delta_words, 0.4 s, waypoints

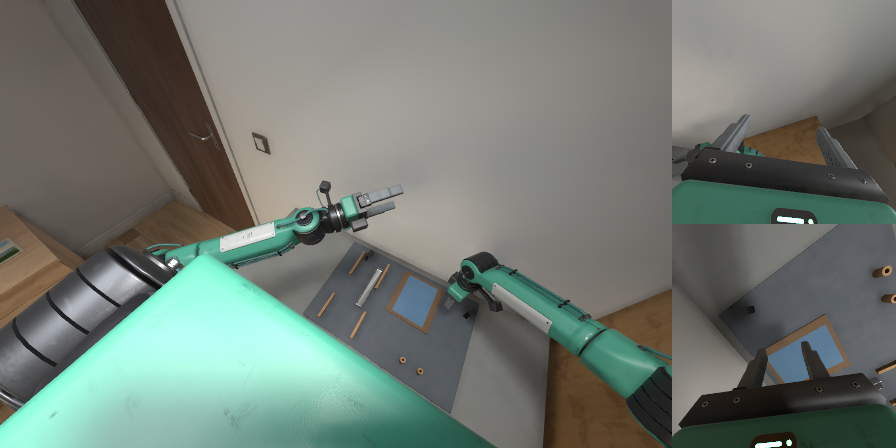R 396 789 326, 3 100 -3, -82 1 -57, 50. L 133 401 411, 95 -20 24, -8 -89 -44, 97. Base. Head 32 50. Camera 934, 0 77 64, 100 0 0

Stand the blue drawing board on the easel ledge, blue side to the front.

R down 11 ccw 3 L left 2 down 9 away 1 tipnear 2 ccw 2 tipleft 2 close 37 B500500500
